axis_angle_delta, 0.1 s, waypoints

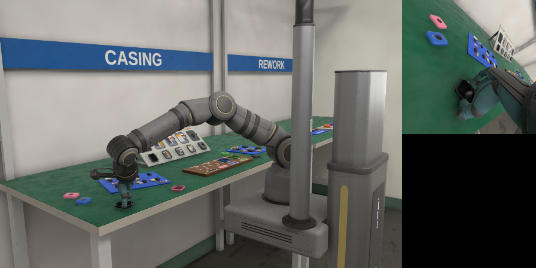R 371 398 0, 0 0 -100, 71 -70 0, 22, tips 14 15 90, 14 63 91, 5 37 58. Base. Camera -432 1001 364, 64 -76 -15, -77 -64 -2

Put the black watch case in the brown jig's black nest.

position: 0.0 0.0 0.7; gripper: 2.0; thumb: 0.0 0.1 -0.1; index: 0.0 -0.2 -0.1; middle: 0.0 0.0 0.0
base: 0.0 0.1 0.1
